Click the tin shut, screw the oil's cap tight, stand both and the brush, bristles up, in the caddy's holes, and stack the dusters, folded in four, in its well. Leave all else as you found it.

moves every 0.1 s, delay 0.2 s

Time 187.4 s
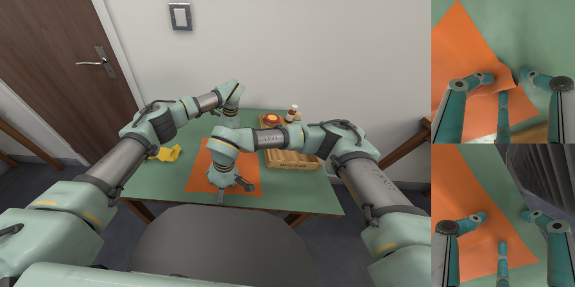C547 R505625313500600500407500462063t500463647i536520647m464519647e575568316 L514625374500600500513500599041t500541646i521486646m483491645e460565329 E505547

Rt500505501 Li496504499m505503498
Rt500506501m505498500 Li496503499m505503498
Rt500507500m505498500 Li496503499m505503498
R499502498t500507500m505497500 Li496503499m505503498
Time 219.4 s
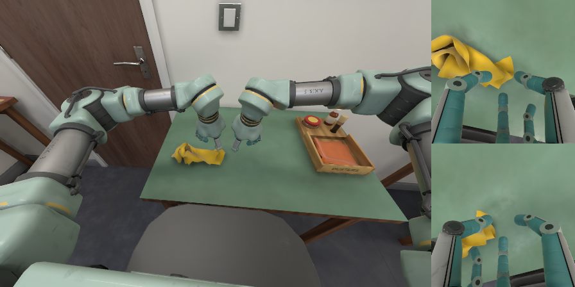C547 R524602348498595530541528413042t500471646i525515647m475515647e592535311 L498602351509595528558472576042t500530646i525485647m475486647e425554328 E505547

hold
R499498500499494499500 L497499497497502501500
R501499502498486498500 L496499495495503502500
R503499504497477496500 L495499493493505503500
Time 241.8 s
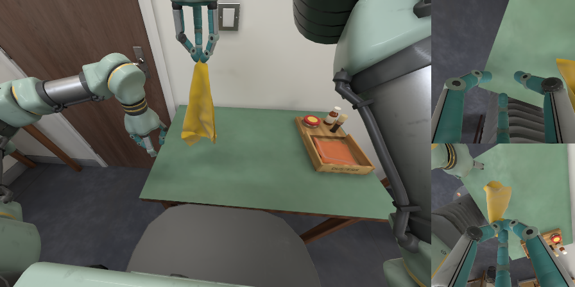C547 R490529351500600500586500551000t500494647i507502648m491505648e529495298 L447595338500600500566500575043t500529647i525485646m475485647e384544307 E505547

hold
hold
hold
hold
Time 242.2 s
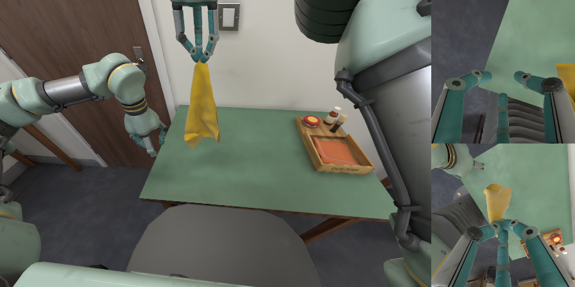C547 R490529351500600500586500551000t500494647i507502648m491505648e529495298 L447596338500600500566500575043t500529647i525485646m475485647e384544307 E505547

hold
hold
hold
hold
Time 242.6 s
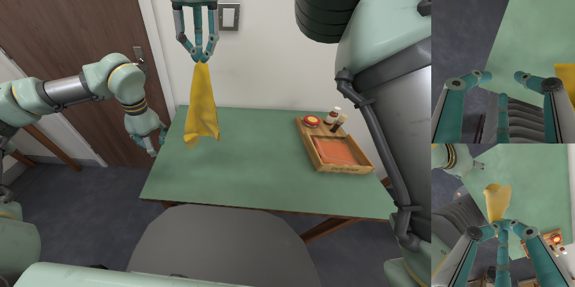C547 R490529351500600500586500551000t500494647i507502648m491505648e529495298 L447595338500600500566500575043t500529647i525485646m475485647e384544307 E505547

hold
hold
hold
hold
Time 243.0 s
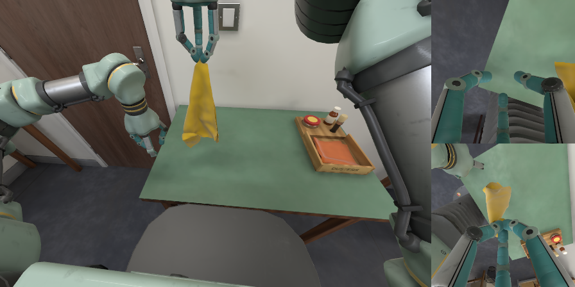C547 R490529351500600500586500551000t500494647i507502648m491505648e529495298 L447595338500600500566500575043t500529647i525485646m475485647e384544307 E505547

hold
hold
hold
hold
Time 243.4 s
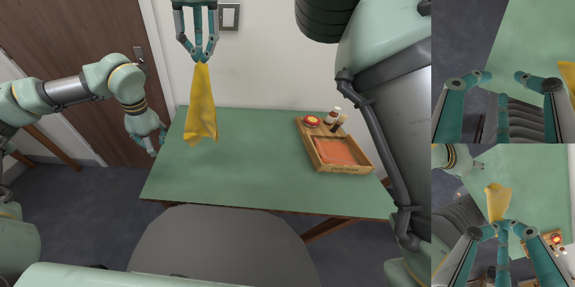C547 R490529351500600500586500551000t500494647i507502648m491505648e529495298 L447595338500600500566500575043t500529647i525485646m475485647e384544307 E505547

hold
hold
hold
hold
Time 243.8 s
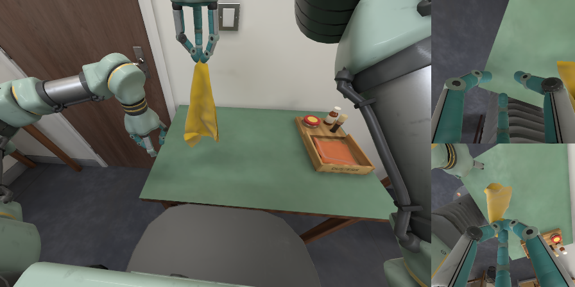C547 R490529351500600500586500551000t500494647i507502648m491505648e529495298 L447595338500600500566500575043t500529647i525485646m475485647e384544307 E505547

hold
hold
hold
hold
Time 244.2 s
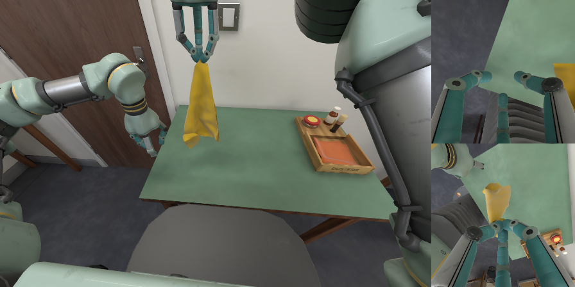C547 R490529351500600500586500551000t500494647i507502648m491505648e529495298 L447595338500600500566500575043t500529647i525485646m475485647e384544307 E505547

hold
R502500497500506500500
R502500497500514500500
R502500497500525500500
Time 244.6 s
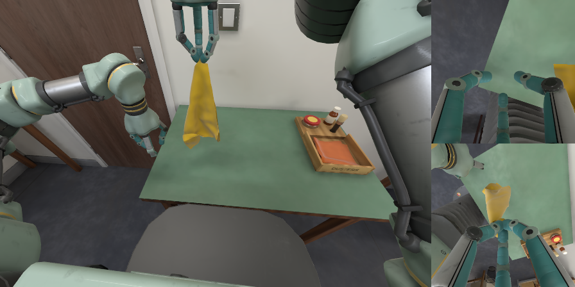C547 R490529351500600500586500551000t500494647i507502648m491505648e529495298 L447595338500600500566500575043t500529647i525485646m475485647e384544307 E505547

R502500498500534500500
R502499498501543500500
R502499498501550500500
R502499497501557500500
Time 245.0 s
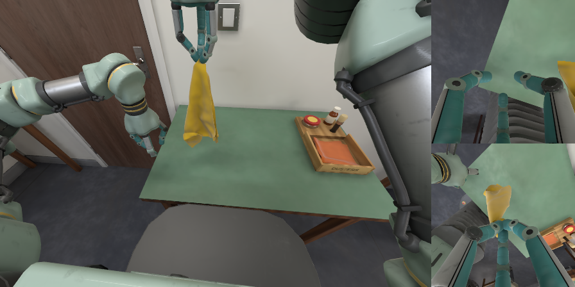C547 R490529351500600500596500527000t500494647i507502648m491505648e529495298 L447595338500600500566500575043t500529647i525485646m475485647e384544307 E505547

R502499497500563500500
R502500497500567500500
R501500497500570500500
R501500497500571500500
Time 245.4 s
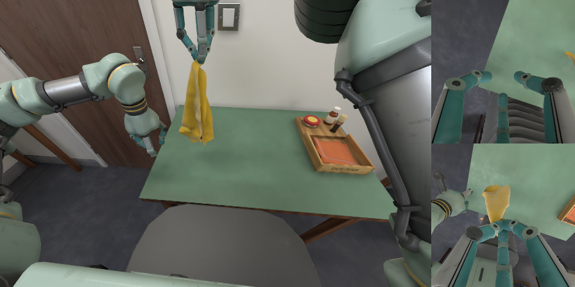C547 R490529351501600500594500467000t500494647i507502648m491505648e529495297 L447595338500600500566500575043t500529647i525485646m475485647e384544307 E505547

R501500497501572500500
R502500497501572500500
R502500497501572500500
R502500497500572500500
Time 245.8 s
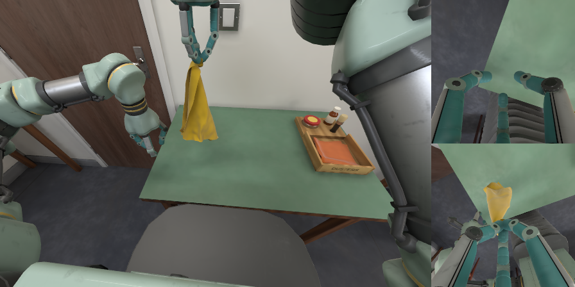C547 R490529351501600500546500411000t500494647i507502648m491506648e528496298 L447596338500600500566500575043t500529647i525485646m475485647e384544307 E505547

R502499497500572500500
R502500497500571500500
R502500497500569500500
R502500497500567500500
